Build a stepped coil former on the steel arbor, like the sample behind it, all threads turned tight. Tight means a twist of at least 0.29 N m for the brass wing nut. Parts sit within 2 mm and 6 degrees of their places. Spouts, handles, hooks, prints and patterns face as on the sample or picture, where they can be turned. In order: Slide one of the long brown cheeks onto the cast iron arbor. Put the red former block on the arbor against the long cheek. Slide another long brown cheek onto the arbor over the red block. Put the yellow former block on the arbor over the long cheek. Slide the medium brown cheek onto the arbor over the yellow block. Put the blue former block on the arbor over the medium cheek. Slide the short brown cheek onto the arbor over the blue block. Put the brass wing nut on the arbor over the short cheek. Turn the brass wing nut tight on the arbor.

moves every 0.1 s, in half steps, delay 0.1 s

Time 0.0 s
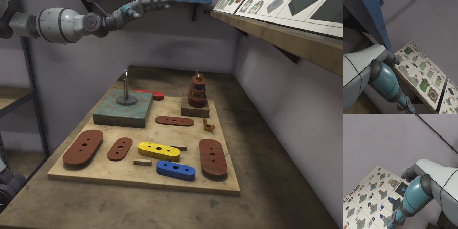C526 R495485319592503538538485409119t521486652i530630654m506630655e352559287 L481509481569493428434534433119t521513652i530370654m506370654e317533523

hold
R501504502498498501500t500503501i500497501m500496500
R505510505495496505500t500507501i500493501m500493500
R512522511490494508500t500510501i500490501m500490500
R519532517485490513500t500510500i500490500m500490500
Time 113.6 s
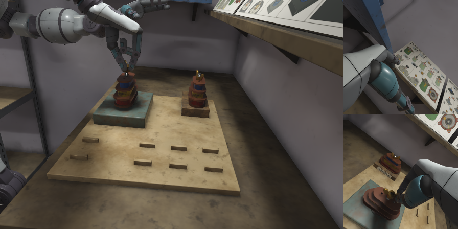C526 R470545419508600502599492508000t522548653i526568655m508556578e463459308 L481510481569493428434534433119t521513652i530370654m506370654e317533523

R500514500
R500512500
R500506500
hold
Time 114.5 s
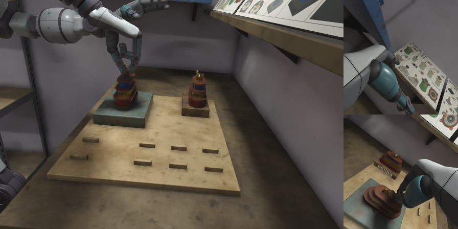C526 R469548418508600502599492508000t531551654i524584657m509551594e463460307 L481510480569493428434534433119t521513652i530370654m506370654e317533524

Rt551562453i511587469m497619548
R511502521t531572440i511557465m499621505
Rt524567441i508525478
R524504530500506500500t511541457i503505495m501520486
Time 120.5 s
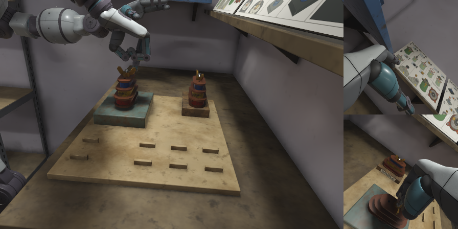C526 R475548422508600503599492508000t530554600i526559653m508554593e464461311 L481510481569493428434534433119t521514652i530370654m506370654e317533524

R478500452e490496456
R461500466e492502473
R453500483i500499499e496506491
R450502505i500498499e503512515
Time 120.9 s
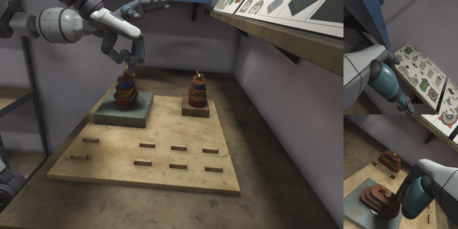C526 R468548417508600503599492508000t530555600i525563654m508554593e462461305 L481509481569493428434534433119t521514652i530370654m506370654e317533524

R454504522e508514535
R466502539i500497499e511514550
R484500550i500496499e511512556
R506500553e510506552
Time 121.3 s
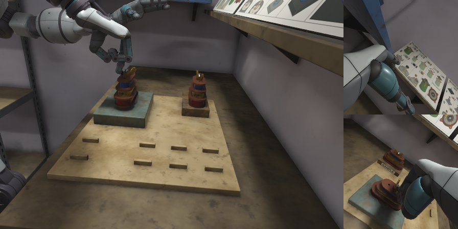C526 R462548423508600503599492507000t530555600i525562654m508554593e464464314 L481510481569493428434534433119t521514652i530370654m506370654e317533523

R523500549i501496499
R539498534i501496499
R548500515i500499500
R551500492e498488481
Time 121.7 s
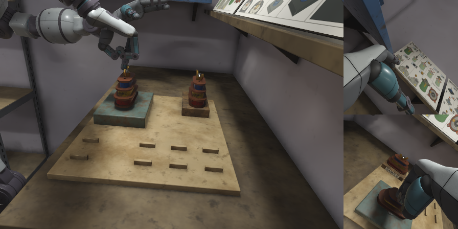C526 R469548430508600502599492508000t530554600i526557653m508554593e465464319 L481510481569493428434534433119t521514652i530370654m506370654e317533523

R547502474i499502500e495484468
R532500458e492486455
R516500450e490490448
R497500452i499502501e491494453
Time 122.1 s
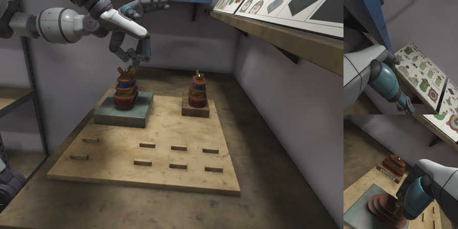C526 R475549423508600503599492508000t530553600i526558653m508554593e464462311 L481510481569493428434534433119t521514652i530370654m506370654e317533524

R483500459e490498463
R474502471e493502478
R473500483
R475502494
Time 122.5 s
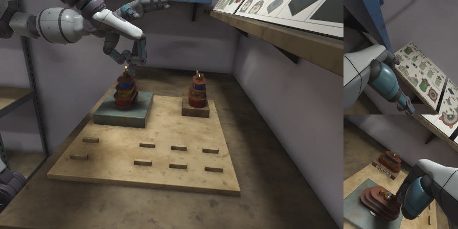C526 R471548417508600503599492507000t530554600i526561654m508554593e462461305 L481510481569493428434534433119t521514652i530370654m506370654e317533524

R478500499
R482500500i500497499
R485502501
R490502500i501495498
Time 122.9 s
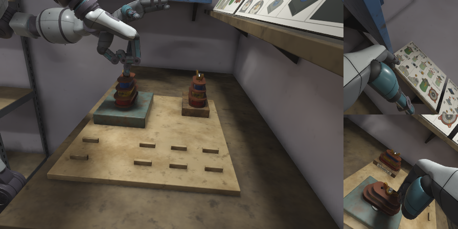C526 R468548417508600503599492507000t530554600i525563655m508554593e462463306 L481510481569493428434534433119t521514652i530370654m506370654e317533524

Ri501494498
hold
hold
R489500504
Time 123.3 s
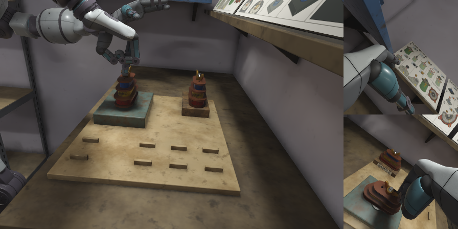C526 R468549417508600503599492507000t530554600i525562654m508554593e462463306 L481510481569493428434534433119t521514652i530370654m506370654e317533524

R482500506i501495498
R479500509i501494498e505500515
R478500513i501494498
R478500515
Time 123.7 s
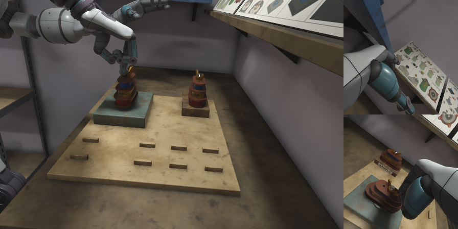C526 R465549418508600503599492507000t530554600i525563654m508554593e463463308 L482510481569493428434534433119t521514652i530370654m506370654e317533523

R480500516i501493498
R487500513i501492497
Ri502489496
R491500510i502490497
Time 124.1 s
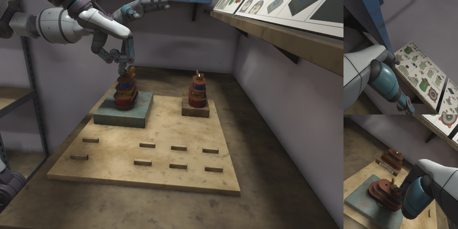C526 R464549419508600502599492507000t530555600i525565655m508554593e463464309 L481510480569493428434534433119t521514652i530370654m506370654e317533523

hold
hold
R492502515i502486495
R490500518i502485495
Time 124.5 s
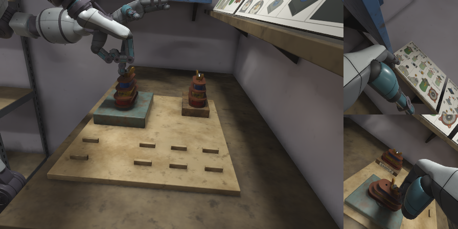C526 R464549419508600502599492507000t530555600i525565655m508554593e463464309 L482510480569493428434534433119t521514652i530370654m506370654e317533523

R489500520i503485495
R489500522i503485495
R488500524i503483494
R488500526
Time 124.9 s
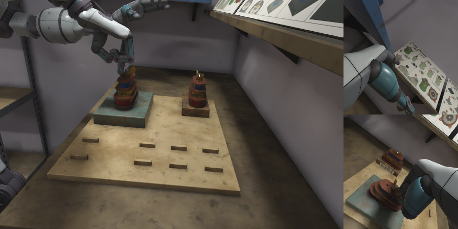C526 R463549420508600502599492506000t530555600i526562654m508554593e463465311 L482510480569493428434534433119t521514652i530370654m506370654e317533523

R487500528i503484494
R487498528
R487498528i503484493
hold
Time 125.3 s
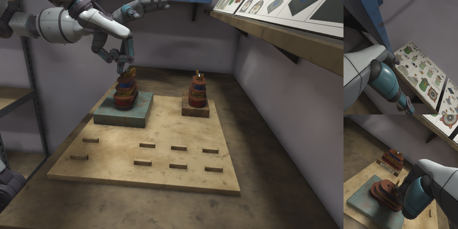C526 R463549421508600502599492506000t530554600i526560654m508554593e463465312 L482510480569493428434534433119t521514652i530370654m506370654e317533523

Ri502486494
Ri503485494
hold
hold
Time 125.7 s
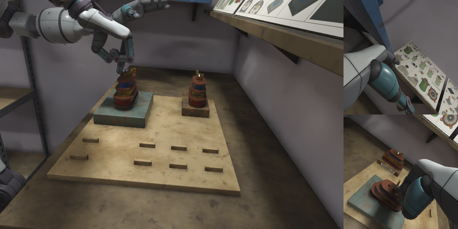C526 R463549421508600502599492506000t530554600i529560654m508554593e463465312 L482509480569493428434535433119t521514652i530370654m506370654e317533524

hold
R487498520e502494509
R489498512e502492500
R493498504e499492494
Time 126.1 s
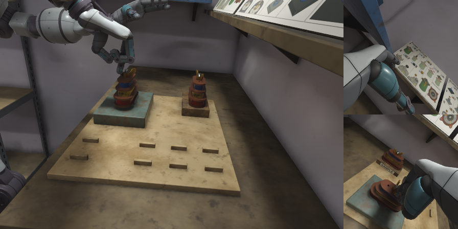C526 R464549420508600502599492506000t530554600i530558654m508554593e463464312 L482510480569493428434534433119t521514652i530370654m506370654e317533523

R497498497i498487494
R504496491
R513498487
R518500486i498505502
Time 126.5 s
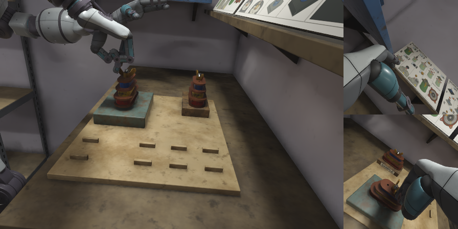C526 R464549419508600503599492508000t530553600i527551650m508554593e463463308 L481510481569493428434534433119t521514652i530370654m506370654e317533524

R517498488i498508503
R510486494i499507503
R505470497e500476492
R500446490506500499500e494466472
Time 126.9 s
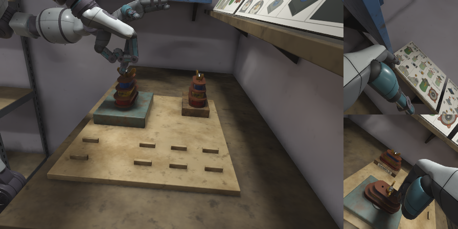C526 R467546417508600503599492508000t530554600i526560654m508554593e462461306 L481510481569493428434534433119t521514652i530370654m506370654e317533524

R499430477514498501500e484462439
R498428456524498502500e463472395
R497438442532498503500e443488365
R496446437534498502500e432498361
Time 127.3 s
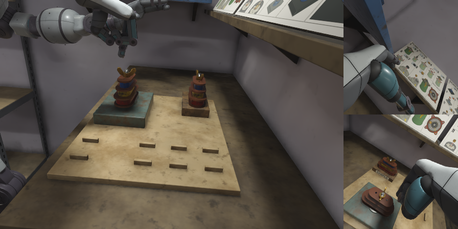C526 R466531410507598518599492507000t530554600i526560654m508554593e455455287 L481509481569493428434534433119t521514652i530370654m506370654e317532524

R496458446532496503500e430504377
R499468463524496502500e443504409
R499478477516498502500e458502441
R500490490
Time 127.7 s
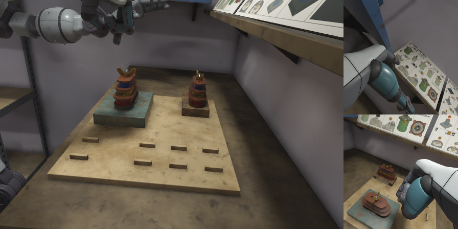C526 R466524402505593535599492508000t530554600i526560654m508554593e444455267 L481510480569493428434534433119t521514652i530370654m506370654e317533523

hold
hold
hold
hold
Rt499501507i499510503m500500505
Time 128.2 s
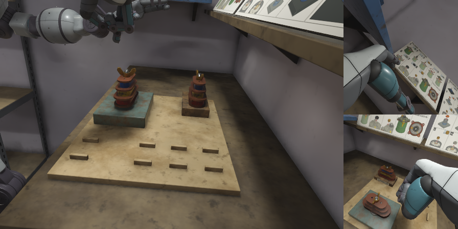C526 R466524402505593536599492508000t530554600i526560654m508554593e443455266 L481510481569493428434534433119t521514652i530370654m506370654e317533524

Rt497490535i498528505m499505525
Rt494461552i498552503m497533551
Rt493438541i503554498m497562552
Rt495447516i505537496m499565530
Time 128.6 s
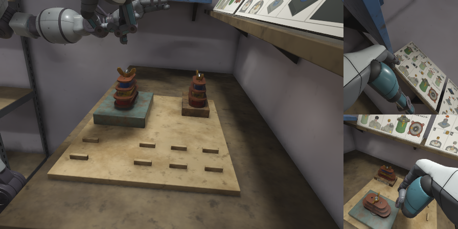C526 R466524402505593536599492508059t524518653i525608658m505587647e443455266 L481510481569493428434534433119t521514652i530370654m506370654e317533523

Rt498469499i505516497m501535508
Rt499487497i503511497m501518499
Rm500509499
hold
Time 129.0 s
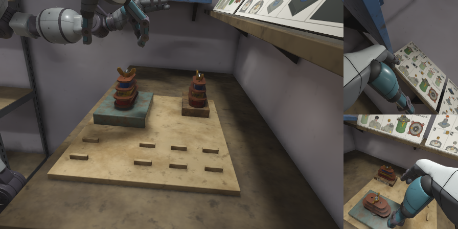C526 R466524402505593536599492508119t521487652i530627654m506628654e443455266 L481510481569493428434534433119t521514652i530370654m506370654e317533523

Rm500502500
hold
hold
hold
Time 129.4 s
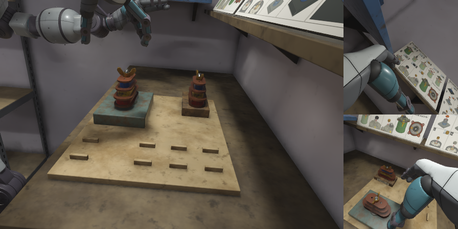C526 R466524402505593536599492508119t521486652i530629654m506630654e443455266 L481510481569493428434534433119t521514652i530370654m506370654e317533524

hold
hold
hold
hold
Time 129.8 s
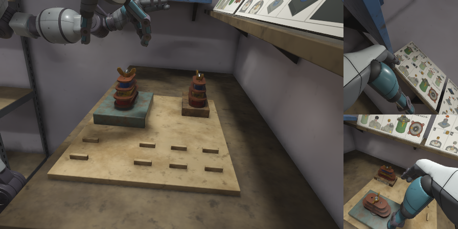C526 R466524402505593536599492508119t521486652i530629654m506630654e443455266 L481510481569493428434534433119t521514652i530370654m506370654e317533524

hold
hold
hold
hold
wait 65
done
